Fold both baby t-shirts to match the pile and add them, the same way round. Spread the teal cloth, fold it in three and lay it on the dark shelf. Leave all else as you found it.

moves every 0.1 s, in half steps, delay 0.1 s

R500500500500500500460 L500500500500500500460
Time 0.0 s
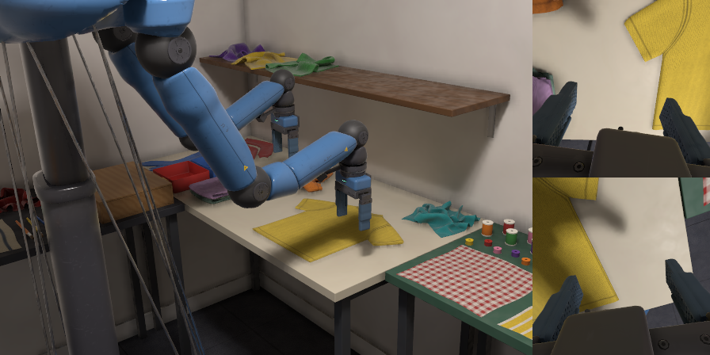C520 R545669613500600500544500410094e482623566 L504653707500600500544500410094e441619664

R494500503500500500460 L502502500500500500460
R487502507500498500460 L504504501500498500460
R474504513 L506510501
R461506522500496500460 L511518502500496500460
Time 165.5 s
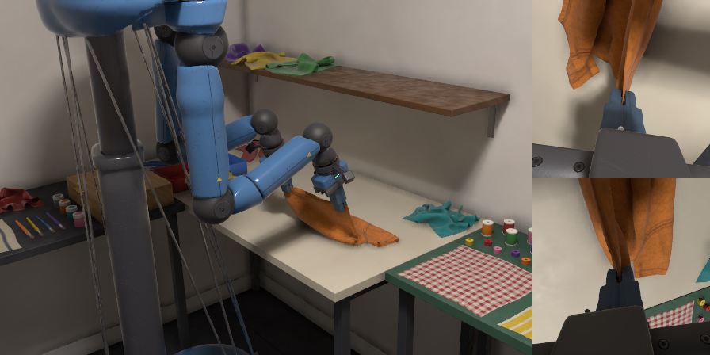C520 R539668630528594521570465562004e460638578 L504668670526595519430532437003e420637687

R463520464504506497500 L465520476506506497500
R463528464504504497500 L465528476506506497500
R461538465506504497500 L467538476505506495500
R461544465505506495500 L467546476505506495500
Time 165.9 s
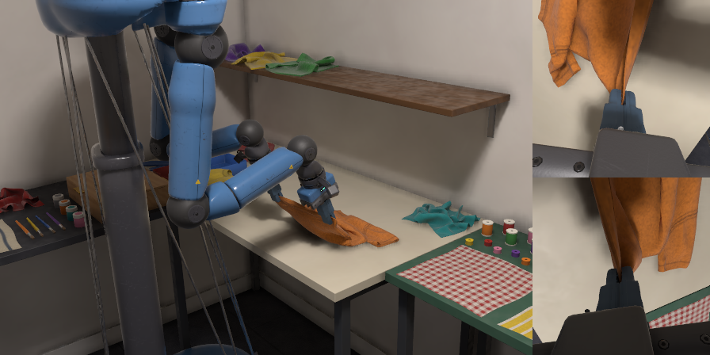C520 R530673622530592523572462558004e447636570 L497673664530593522428537442003e414635693

R465546466503506495500 L467548478506506497500
R470544471504504497500 L472544481506504497500
R478536480 L479534486
R485524487502502500500 L486522491502502500500
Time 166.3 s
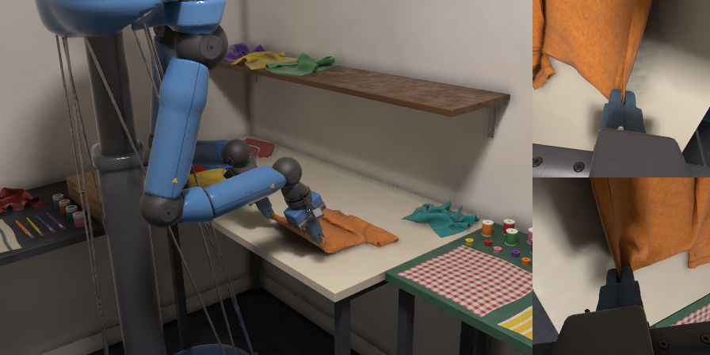C520 R523683615533591525573458554004e433632564 L490683660534591525427542446003e412634700

R493512493 L493512495
hold
hold
hold
R499510496495500505500 L496510499495500507500
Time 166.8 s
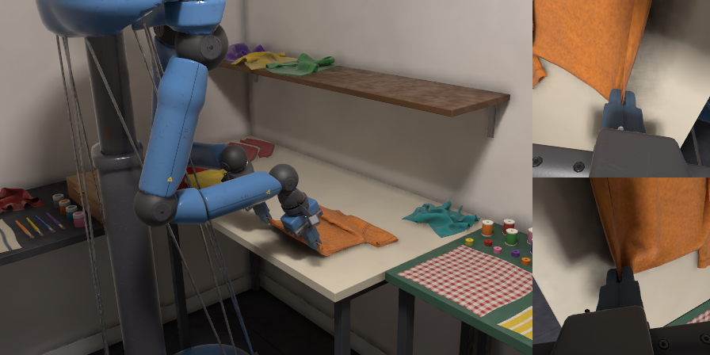C520 R521685614534591525573458553004e430631563 L489685659534591525427542447003e413634701

R495520493490500512500 L493520495490500512500
R493524493489500514500 L493524495491500514500
R495522493491500514500 L493522495491500514500
R497514494493500507500 L495514497494500509500
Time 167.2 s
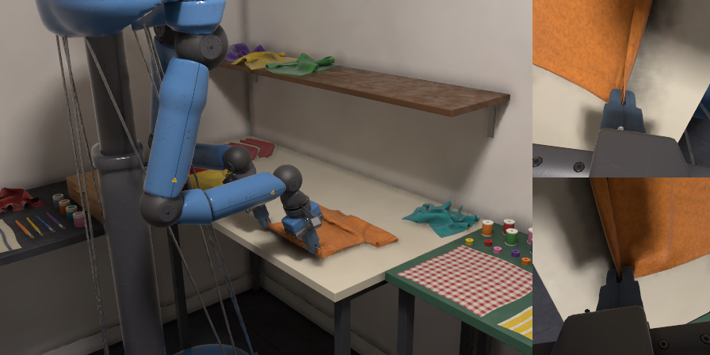C520 R520689613527594520576467556004e433632565 L488689658527594520424534445003e412634700

hold
hold
L498498500
R500500500500500500528 L498498500500500500529
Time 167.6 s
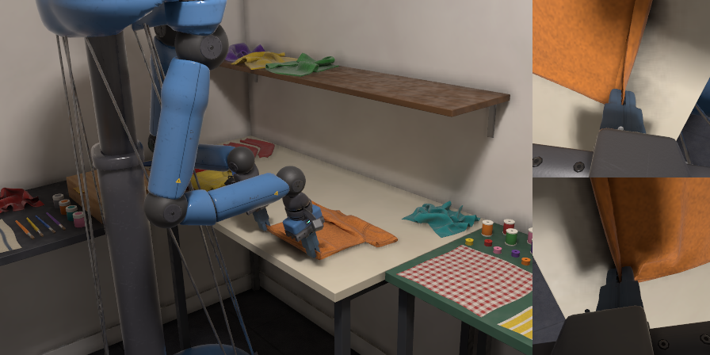C520 R520691612524596517577471557004e435633565 L487691657523596517423529444003e412634699

R500500500499500504500 L498500500498500502500
R500498498495500507500 L498500500495500505500
R500498498493502507500 L498500498494500509500
R495500497492500510500 L497500496492500512500
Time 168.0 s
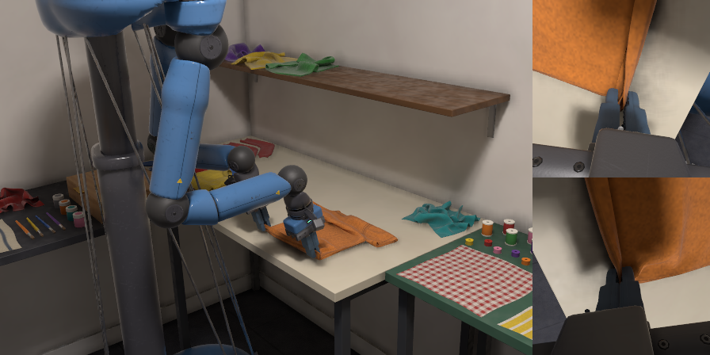C520 R520691612521596516578474557010e436633566 L487691657522596515422526443017e411634698

R491500494492500512500 L493500493492500512500
R488500490490500512500 L488500490492500512500
R481502487491500514500 L481500485490500512500
R477502484491500514500 L477500484489500514500
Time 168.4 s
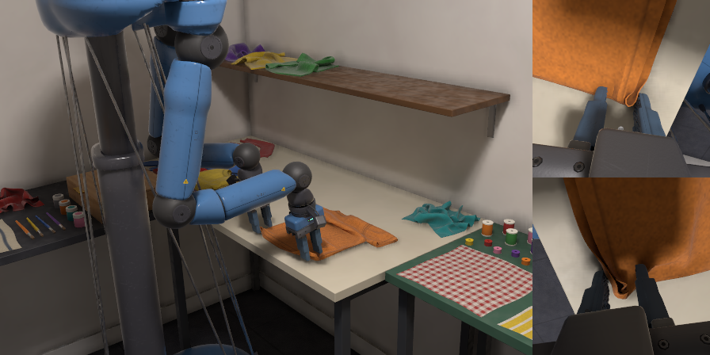C520 R518691611513599509580484558032e440634567 L485691656513599510420516442032e412635696

R476500482490500512500 L476500482491500514500
R476500482490500512500 L476500482492500512500
R481500485494500509500 L479502484494500509500
R486498489495500507500 L484500489495500505500
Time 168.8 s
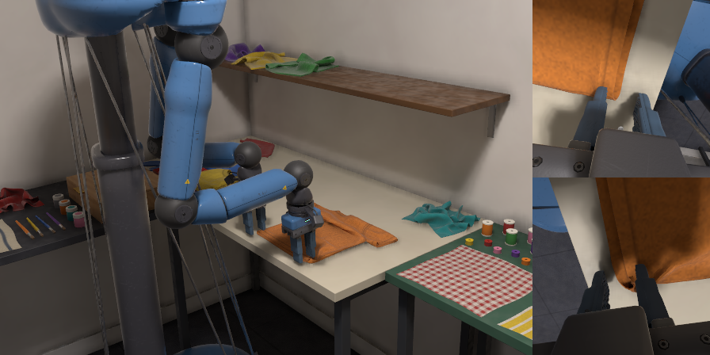C520 R512691607503600502581496559032e441635568 L480691652503600502419504441032e412635696

R488490492 L491490494496500503500
R493480497 L493480497
R495470497 L494468499
R497464496 L494462499
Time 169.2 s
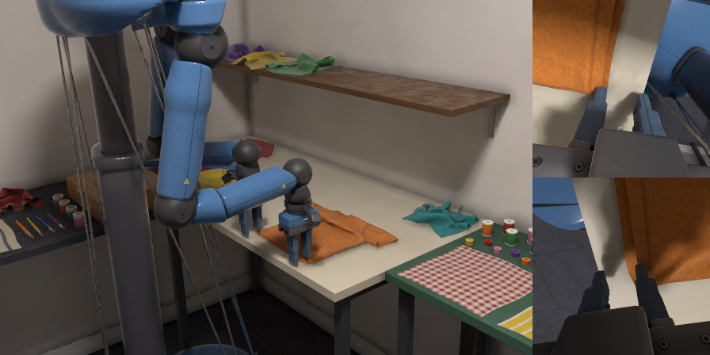C520 R510690605500600500581500559032e440634567 L477690651500600500419500441032e411634696

R498468498 L496468501
R498476500 L498476500
R500486500
L500496500
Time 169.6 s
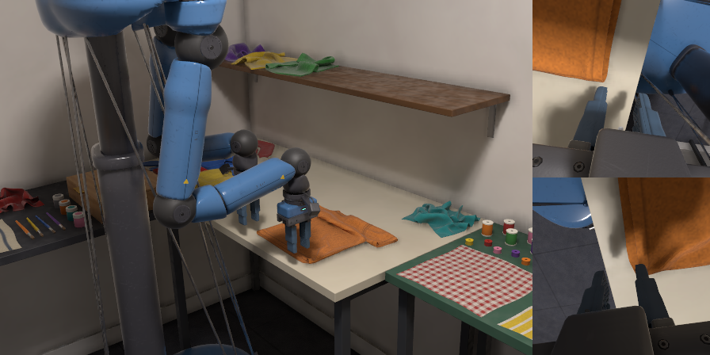C520 R509682605500600500581500559032e440634567 L476682651500600500419500441032e411634696

hold
hold
R510496510502500498503 L512496508502496498503
R525492522503500495500 L528492517504490497500
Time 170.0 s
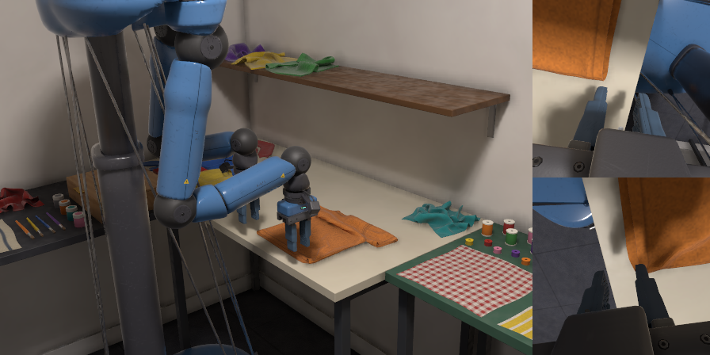C520 R510682605500600500581500559032e440634568 L476681651500600500419500441032e411634696

R541486535505500495500 L546486528503484495500
R554482547505500493500 L563482539504480491500
R564482557506500491500 L574482547504476491500
R569482562508500490500 L579482550506474491500
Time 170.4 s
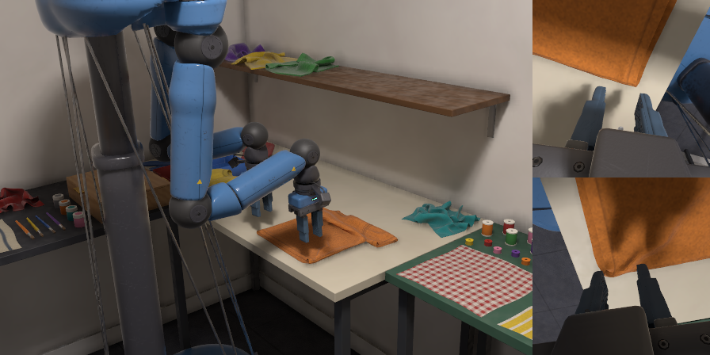C520 R520678614505600503581494559035e448636571 L488678658505600503428505431035e414636692

R569484560507500493500 L577486548506476489500
R564488555505500493500 L572490543506478491500
R557496552 L564496538503478495500
R553504553500500502500 L562502537498480498500
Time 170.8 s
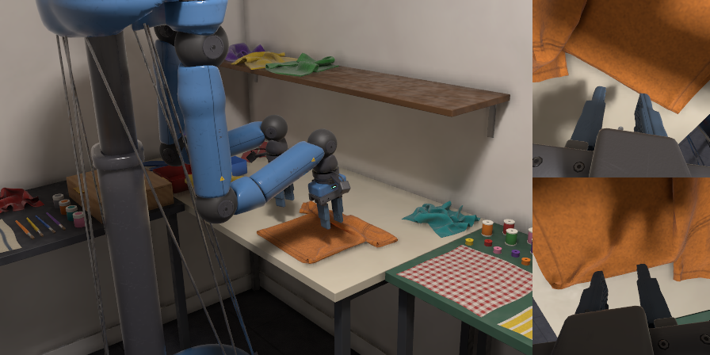C520 R535676627511599508580487558035e462638579 L505676668510599508442512419035e423637685

R555508554497500505500 L564510536496480501500
R556512556 L566514536496478501500
R556516556498500502500 L566516534496478501500
R555516554498500502500 L564516535498480500500
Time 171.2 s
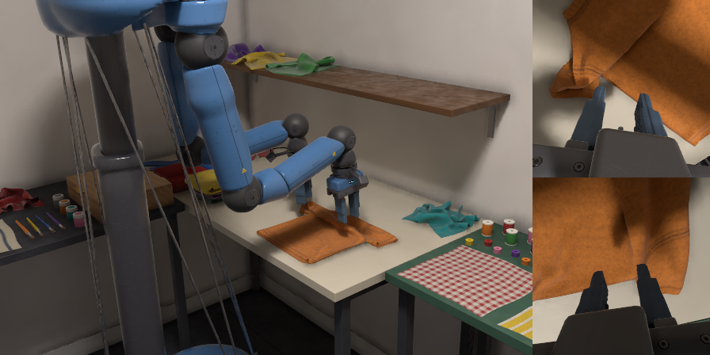C520 R546678637509599506580490559035e476636590 L517678675508599506455509411035e435638682

R551516551498500502500 L559516531498480500500
R546516548 L554516528496482501500
R539516543500500500500 L545516524496486501500
R534514536 L539514521498488500500
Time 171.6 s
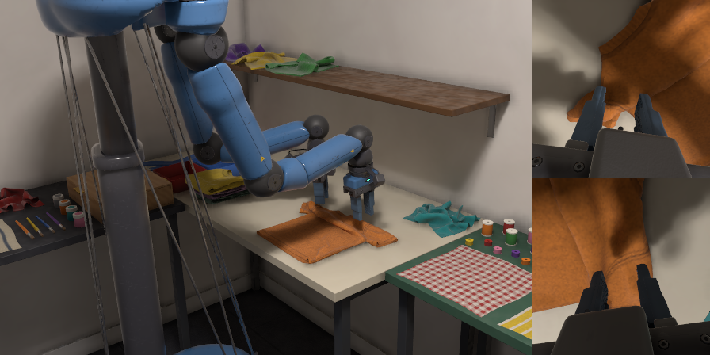C520 R559682650506600504581492559035e489631600 L532682683506600504470506405035e448636682

R523508524500500500500 L527510515500490500500
R513504514 L516506509500494500500
R505502507500500500500 L507502503
hold
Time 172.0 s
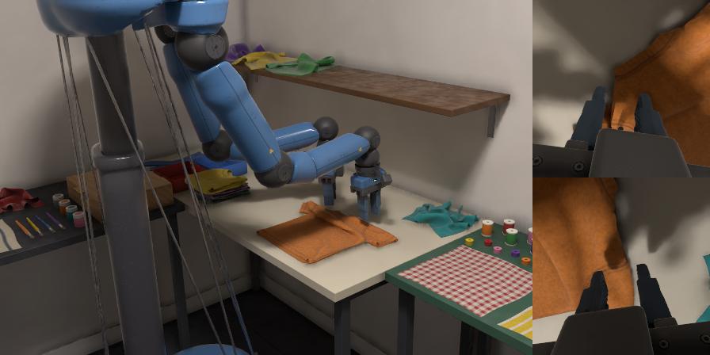C520 R563684655506600504581493559035e495627605 L538684686505600504476505403035e455635683

hold
L500498500
hold
hold
R500510500498500502500 L498510500498500502500
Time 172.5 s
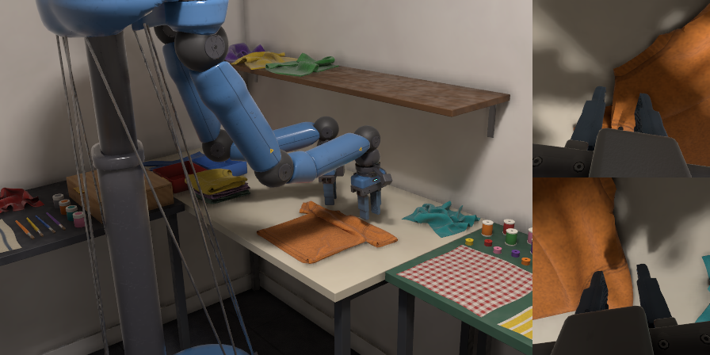C520 R563684655506600504581493559035e496627605 L538684686505600504476505403035e455634683

R500522500497500505500 L498522500
R502530500497500505500 L498532502497500505500
R502536502497500505500 L498536502495500505500
R502534502497500505500 L500532500495500505500
